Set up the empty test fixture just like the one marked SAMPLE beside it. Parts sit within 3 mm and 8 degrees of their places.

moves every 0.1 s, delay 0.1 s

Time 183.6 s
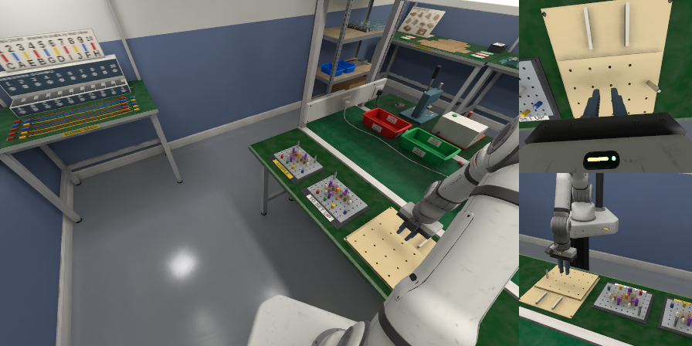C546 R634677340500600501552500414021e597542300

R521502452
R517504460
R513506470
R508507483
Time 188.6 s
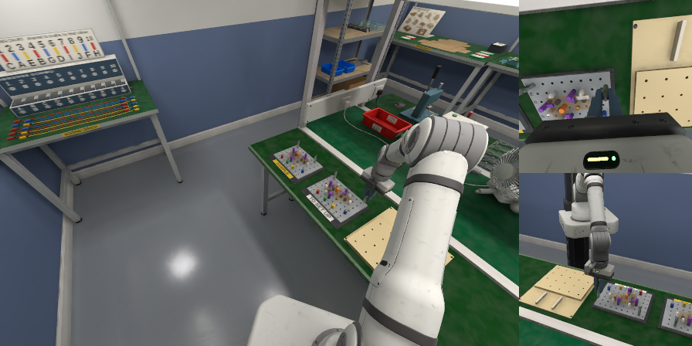C546 R615681395499600500552500414011e584564330

R494508517
R497507508
R499505502500500499500
hold
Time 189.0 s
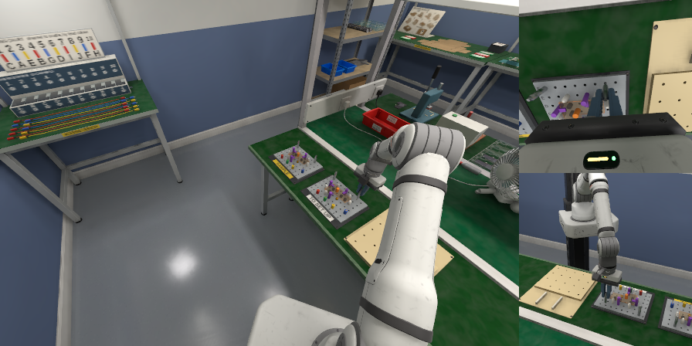C546 R613684400500600500552500414011e583568333

R500501499
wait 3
R500500500
R500501500
R500503500
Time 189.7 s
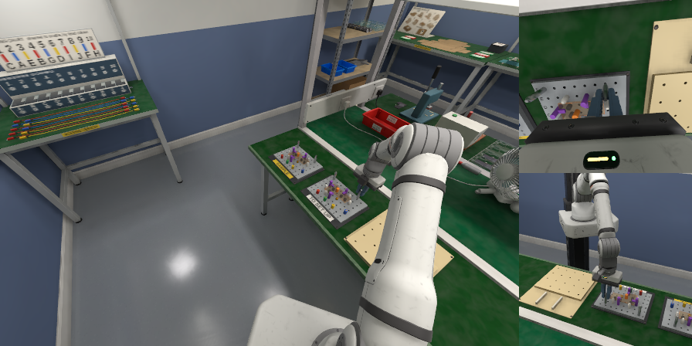C546 R613685399500600500552500414011e583568333

R500504500
R500505500
R500505500
R500505499
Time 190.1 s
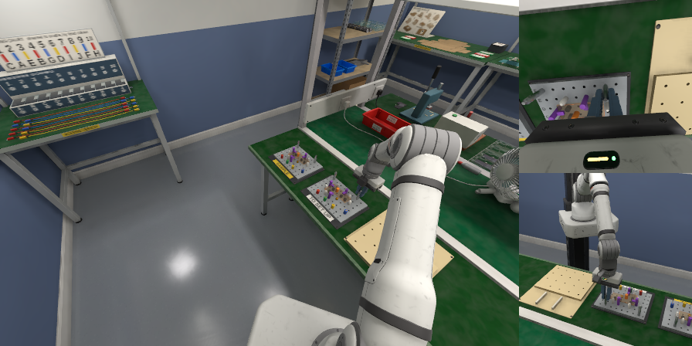C546 R613687399500600500552500414011e583569334

R500505500
R500504500
hold
hold
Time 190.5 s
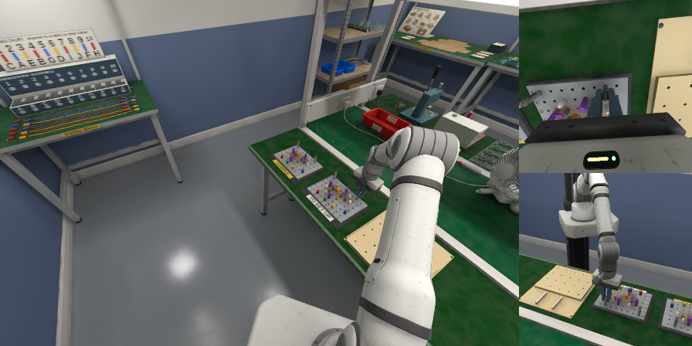C546 R613688400500600500552500414011e584570334

R500500499500500500510
R500500499500500500505
hold
hold
R500500500
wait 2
R500497500
